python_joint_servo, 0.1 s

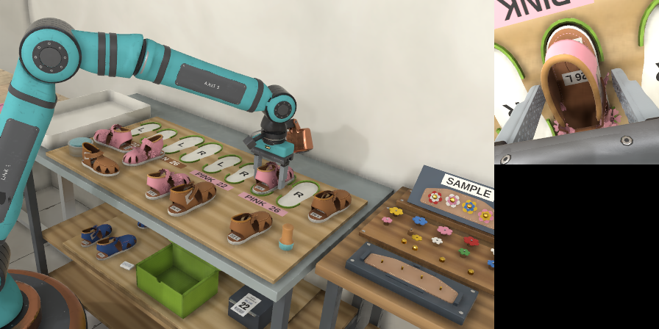R joints 28 19 91 0 70 -34, 739 -360 37, 0 0 -100, -11 99 0, 73. Base. Camera -169 -1122 675, 65 61 -45, 71 -71 7
arm.servo_j([0.489, 0.326, 1.590, 0.001, 1.225, -0.601])
arm.gripper.move(0.073)
base.move(0.000, 0.000, 0.000)

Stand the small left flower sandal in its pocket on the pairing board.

arm.servo_j([0.489, 0.303, 1.535, 0.001, 1.303, -0.601])
